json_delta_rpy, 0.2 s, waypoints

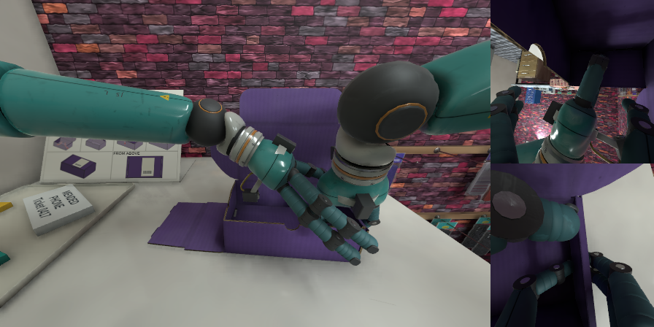R 453 -151 25, 34 -17 -92, -7 -99 15, 2, tips 0 -4 138, 12 15 147, -12 15 147. L 410 -121 102, -20 -87 -46, 98 -22 -1, 126, tips 0 82 141, 12 -81 142, -12 -81 143. Base. Camera 199 6 250, 92 6 -39, 7 -100 0

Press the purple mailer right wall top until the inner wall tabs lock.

{"right": {"position": {"x": -0.7, "y": -2.9, "z": -12.4}, "rotation": {"roll": 0.2, "pitch": 0.8, "yaw": 0.0}, "grip": 0.00, "thumb": {"thumb_x": 0.0, "thumb_y": 6.6, "thumb_z": -1.4}, "index": {"index_x": 0.0, "index_y": -21.2, "index_z": -8.9}, "middle": {"middle_x": 0.0, "middle_y": -19.9, "middle_z": -9.1}}, "left": {"position": {"x": 1.3, "y": -14.7, "z": -17.9}, "rotation": {"roll": -0.2, "pitch": 0.0, "yaw": 0.1}, "thumb": {"thumb_x": 0.0, "thumb_y": 0.5, "thumb_z": -0.2}, "index": {"index_x": 0.0, "index_y": -0.6, "index_z": -0.1}, "middle": {"middle_x": 0.0, "middle_y": -0.7, "middle_z": 0.3}}}
